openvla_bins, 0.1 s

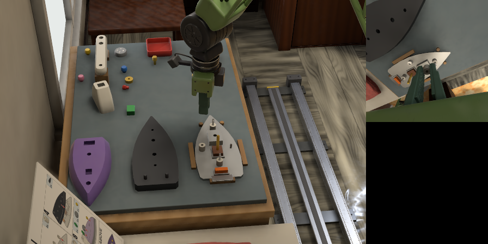R 52 -26 1500, 0 76 65, 17 -64 75, 14. Base. Camera 1054, 0 -76 -65

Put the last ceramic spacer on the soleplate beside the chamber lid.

141 139 123 128 128 128 19 128 128 128
